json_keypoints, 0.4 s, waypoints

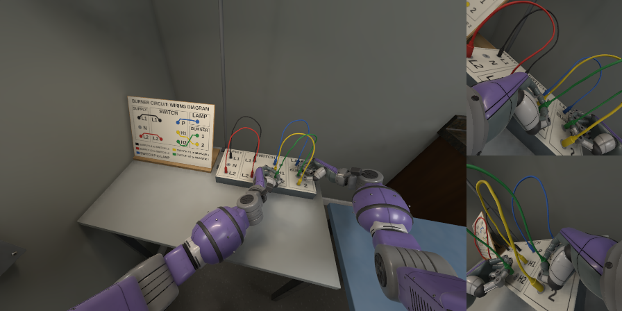R 525 -287 66, 3 89 -45, 100 -3 1, 1, tips 17 35 106, 18 57 109, 6 45 62, -10 43 56. L 514 -201 77, 35 -88 -31, -92 -38 4, 2, tips 17 -34 107, 19 -56 108, 6 -45 62, -10 -43 56. Base. Head -3 44. Camera 118 -4 570, 72 -4 -69, -5 -100 0
{"right": {"points": [520.8, -394.3, 119.3, 514.6, -286.7, 65.5, 535.1, -287.4, 65.7], "thumb": [17.3, 35.2, 106.4], "index": [18.3, 56.7, 109.0], "middle": [6.5, 44.8, 62.4], "ring": [-10.1, 42.8, 55.6]}, "left": {"points": [471.9, -95.6, 114.3, 504.3, -205.6, 77.4, 524.3, -197.3, 76.6], "thumb": [17.0, -34.0, 106.7], "index": [18.7, -55.8, 107.6], "middle": [6.4, -45.5, 62.2], "ring": [-9.8, -42.8, 55.5]}, "base": [0.0, 0.0, 0.000], "head": [-0.052, 0.767]}

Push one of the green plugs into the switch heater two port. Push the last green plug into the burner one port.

{"right": {"points": [520.6, -394.8, 118.4, 514.3, -287.3, 64.5, 534.7, -287.9, 64.7], "thumb": [18.8, 49.6, 97.9], "index": [21.2, 42.8, 100.4], "ring": [-10.0, 42.6, 55.8]}, "left": {"points": [471.2, -95.5, 105.4, 504.6, -205.2, 68.7, 523.0, -197.6, 68.0], "thumb": [17.0, -39.2, 104.6], "index": [20.6, -48.8, 102.9], "middle": [6.4, -44.7, 62.9], "ring": [-9.8, -42.9, 55.5]}, "head": [-0.051, 0.766]}
